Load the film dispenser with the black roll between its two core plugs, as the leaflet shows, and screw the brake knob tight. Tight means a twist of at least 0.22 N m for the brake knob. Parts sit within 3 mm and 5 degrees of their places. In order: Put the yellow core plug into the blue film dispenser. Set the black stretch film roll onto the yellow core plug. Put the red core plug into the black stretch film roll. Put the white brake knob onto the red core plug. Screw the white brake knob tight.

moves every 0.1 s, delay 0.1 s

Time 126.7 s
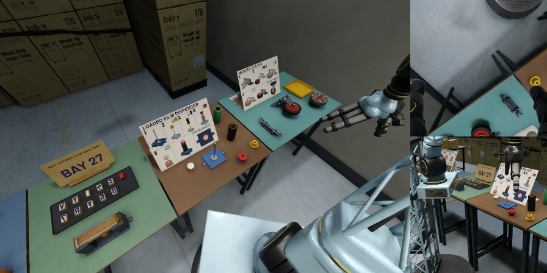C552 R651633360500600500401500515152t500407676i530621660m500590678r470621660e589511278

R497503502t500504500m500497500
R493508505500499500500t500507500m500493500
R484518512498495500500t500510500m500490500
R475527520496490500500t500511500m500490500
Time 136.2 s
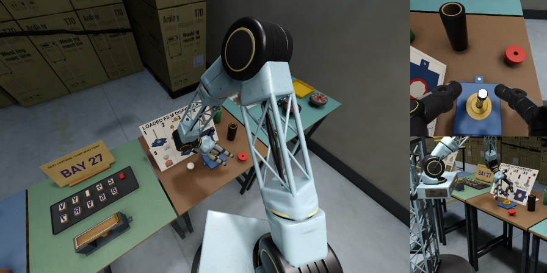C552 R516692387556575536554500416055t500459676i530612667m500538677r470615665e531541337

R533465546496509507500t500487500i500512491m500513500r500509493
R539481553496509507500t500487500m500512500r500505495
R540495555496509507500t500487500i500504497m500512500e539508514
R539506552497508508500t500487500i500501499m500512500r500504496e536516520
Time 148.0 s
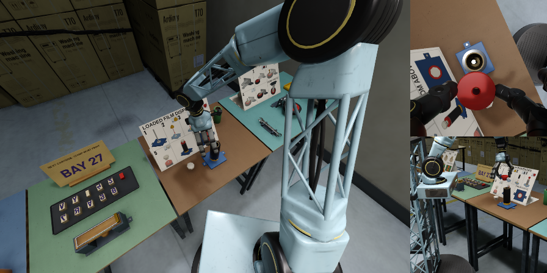C552 R501668378526597502511500401051t500458676i530594676m500532678r470597675e545523318

hold
R501500500
R506500501
R512500502
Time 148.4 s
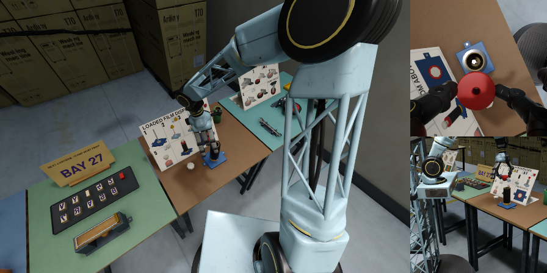C552 R502668378526597502511500401051t500458676i530594676m500532678r470595676e546523318

R522502505
R528505506
R523509505
R512510503
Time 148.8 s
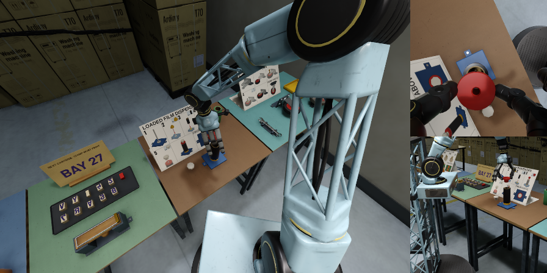C552 R511670380526597502511500401051t500458676i530594676m500532678r470595676e549523317

R503511501
R501510500
R501511499
R500515499
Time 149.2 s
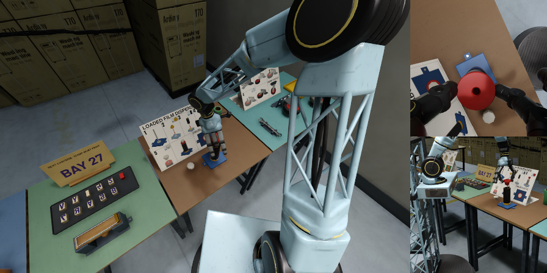C552 R512675381526597502511500401051t500458676i530594676m500532678r470595676e549524320

R500524500
R500530500
R501526499
R501517499
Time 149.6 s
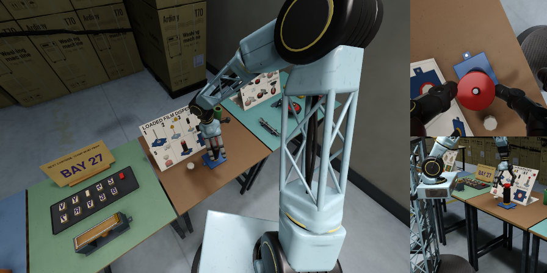C552 R512685380526597502511500401051t500458676i530594676m500532678r470595676e547529327

R501508499
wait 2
R501501499t500512498m500483496
R501500499t500504500m500494499
Rt500499500m500501500
R501499500
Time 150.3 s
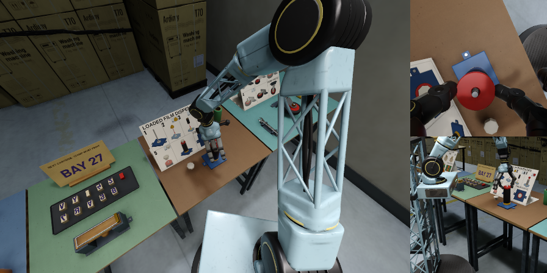C552 R512687380526597503511500401053t500456676i530594676m500532678r470595676e546530328

R499497499m500501500
R494497498t500500499m500501500
R484503495t500498500i500504498m500504500r500504498
R474512492t500494500i500512494m500509500r500512494
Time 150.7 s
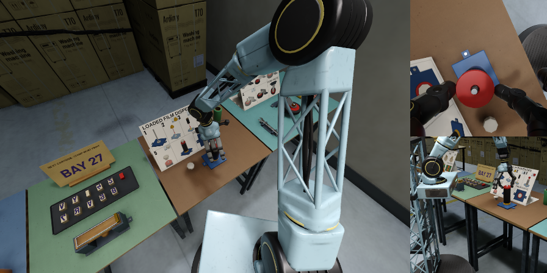C552 R509687380526597502511500401057t500454676i530594676m500534678r470595676e545530328

R464523488500501501500t500490500i500516491m500513500r500519489
R459531485500503503500t500489500i500520488m500513500r500518489
R458535483500509509500t500494500r500515489
R460534483500515515500t500498500i500510494m500505500r500512491
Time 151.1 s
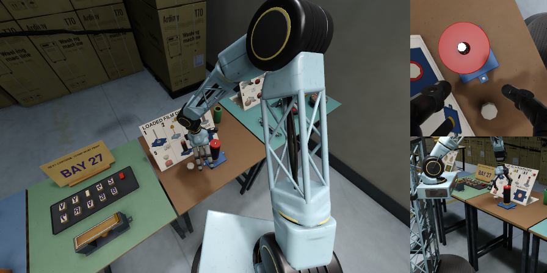C552 R494698374521598501505500400080t500445676i530615664m500548678r470616664e536537334

R464530483501517518500t500501500i500507495r500508493
R468524484501515516500t500502500i500506495r500505496
R476517487501509510500t500503500i500505496
R485509491501503505500r500504496
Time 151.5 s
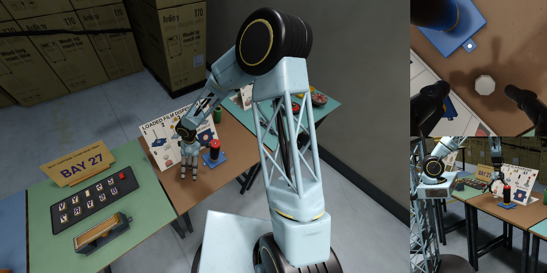C552 R480709367502600500485500401081t500446676i530623658m500550678r470623659e533542338

R494504495r500502498
hold
Rr500503497
hold
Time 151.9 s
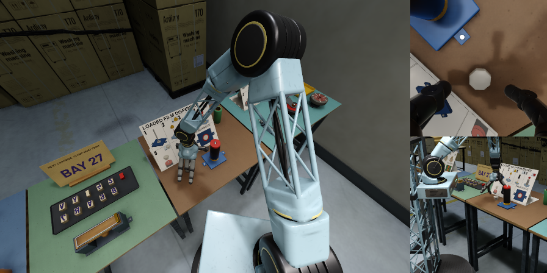C552 R478710366500600500485500401079t500447676i530625657m500550678r470622659e531542338

R500501500t500502500m500498500r500502498
R500509499t500505500m500495500
R501518498t500509500m500491500
R501524497t500511500m500489500
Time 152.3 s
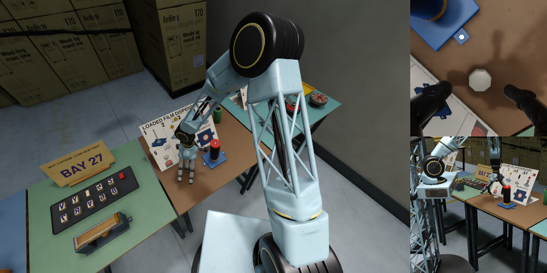C552 R478714366500600500485500401071t500451676i530625657m500546678r470622660e530544340

R500522499t500512500m500488500
R500514499t500512500m500488500
Rt500512500m500488500
Rt500512500m500488500
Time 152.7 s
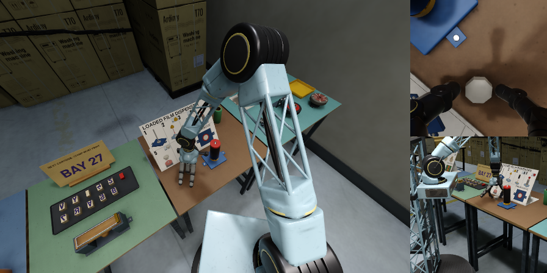C552 R478720365500600500485500401044t500464676i530625657m500532678r470621660e526548342

Rt500502499m500497499
Rt500504499i500498502m500492498r500501499
Rt500508497i500494505m500486495r500498502
R501499500t500512497i500491508m500482495r500494505
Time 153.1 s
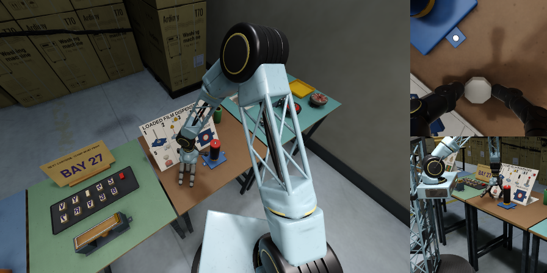C552 R478720365500600500485500401037t500467676i530623659m500528678r470620661e526548342

R501494501i500492507m500484495r500492506
R502486501t500512497i500492506m500483495r500491506
R505472503i500492506r500493505
R510460505i500494504r500492505
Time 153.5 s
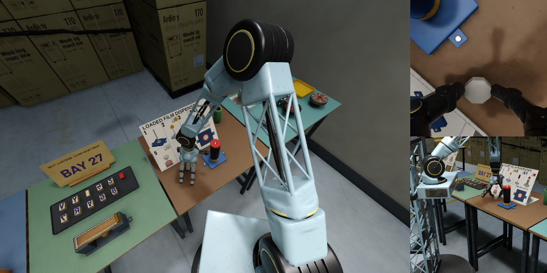C552 R479714366500600500485500401036t500468676i530610669m500527678r470611668e530544340

R517450508i500498501r500492505
R521447510
R524446512r500495503e538471473
R526446513e535472471
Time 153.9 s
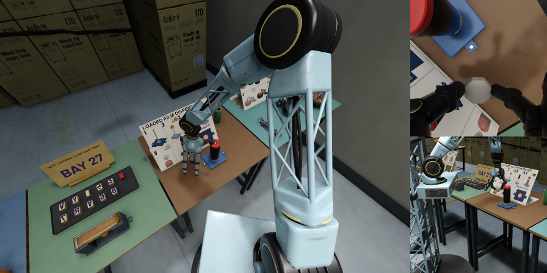C552 R487693370500600501485501401036t500468676i530603673m500528678r470603673e545532330

R528447513e533475470
R528450513e530479470
R526459513e524484475
R522469511
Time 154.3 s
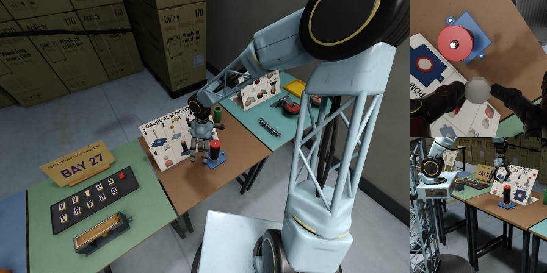C552 R498673375500600501485501401036t500468676i530603673m500527678r470601674e557523318

R515484508
R509496505
R504501503
hold
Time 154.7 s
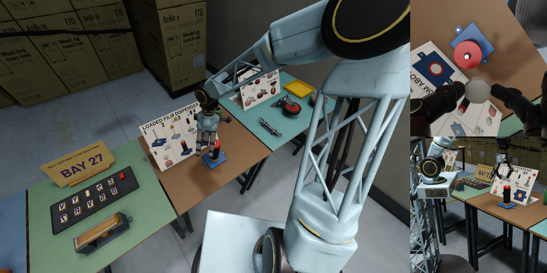C552 R502669377500600500485500401036t500468676i530603673m500527678r470601674e560521315

hold
hold
R505500501
R512500503
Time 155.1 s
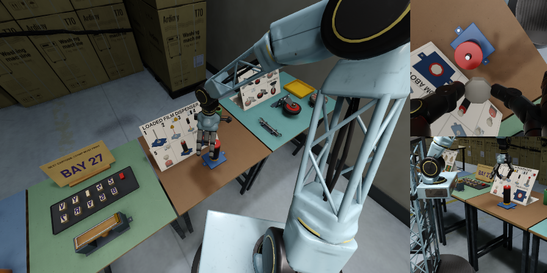C552 R503669378500600500485500401036t500468676i530603673m500528678r470601674e561521315

R521502507
R527505509
R522507508
R513509504
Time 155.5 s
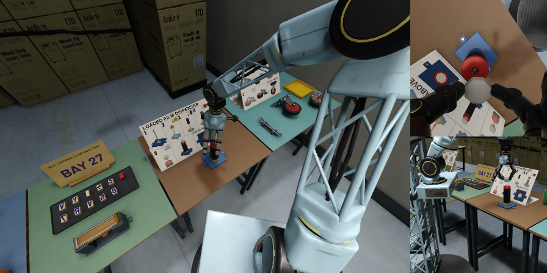C552 R512671381500600500485500401036t500468676i530603673m500527678r470601674e565522316

R505510501
R502511500
R500511500
R499510500
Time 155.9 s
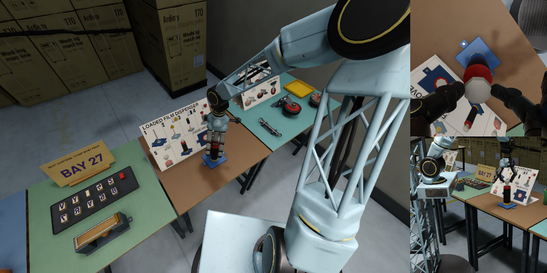C552 R513676381500600500485500401036t500468676i530603673m500528678r470601674e565524319

R499506500
hold
hold
hold
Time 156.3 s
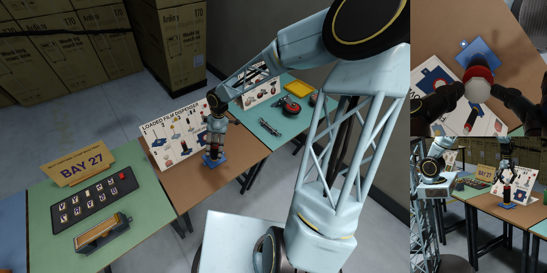C552 R513677381500600500485500401036t500468676i530603673m500527678r470601674e565525320

hold
R500501499
R500502500
R500500500
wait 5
R500500500500514500500
R500500500500529500500
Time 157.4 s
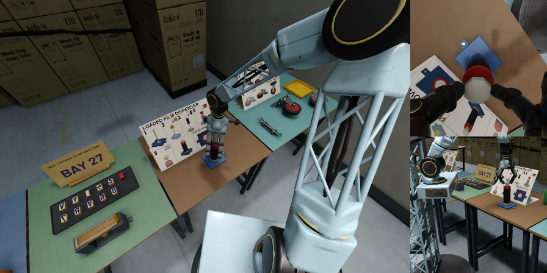C552 R513677381500600500483500401036t500468676i530603673m500527678r470601674e564524320

R499500500500541500500
R500500500500547500500
R500500501500551500500
R500500501500552500500
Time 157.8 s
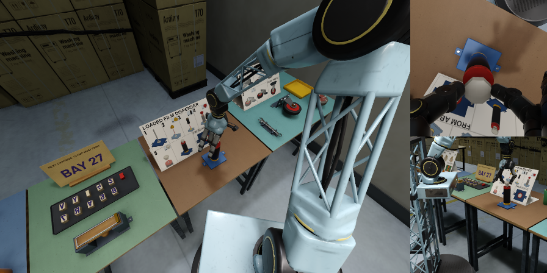C552 R513677381500600500430500429036t500468676i530603673m500528678r470601674e556522317

R500500501500552500500
R501500501500551500500
R501500502500551500500
R502500502500552500500
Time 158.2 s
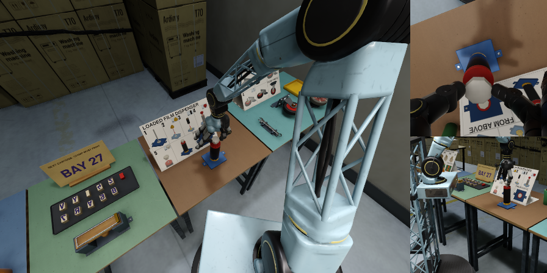C552 R513677381500600500400500495036t500469675i530603673m500529678r470601674e549521315

R502500502500552499500
R502500502500551499500
R503500502500551499500
R504500502500552500500
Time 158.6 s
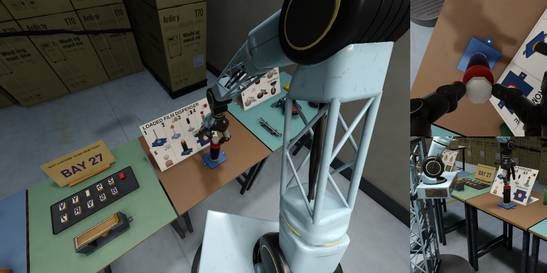C552 R512677381500600500423500564036t500469675i530603673m500529678r470601674e541520312

R504500501500552500500
R504500501500552499500
R505500501500551499500
R505500500500551499500
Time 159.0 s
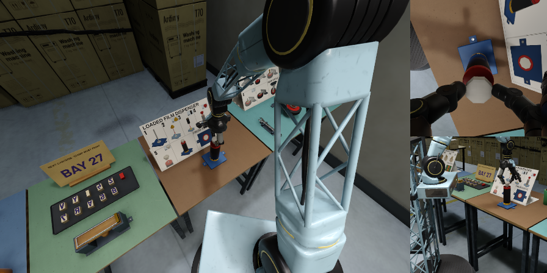C552 R512677382500600500488500599036t500469675i530603673m500529678r470601674e534520310

R506500500500552500500i500505497m500481494r500499500
R505500499500552500500
R506500498500552500500
R505500497499551499500r500497501e478503494
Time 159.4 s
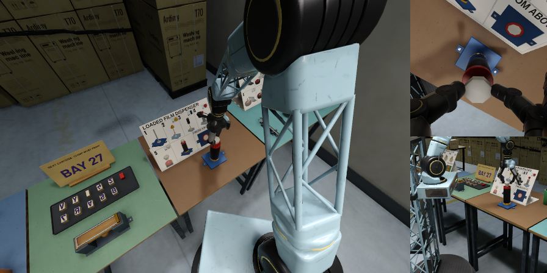C552 R512677382499600500558500581036t500468676i530606671m500528678r470600674e527520307

R505500497499551499500e477503494
R504500496499551499500m500483494r500496501e478503494
R504500496500552500500e480503493
R503500496500552500500
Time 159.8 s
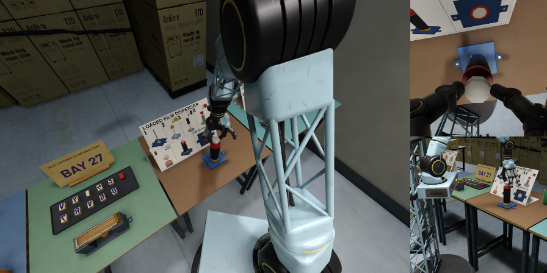C552 R513677382500600500598500520036t500467676i530608670m500527678r470596676e518522305

R502500496500551499500
R502500496499551499500
R501500496499550500500
R501500497500547500500
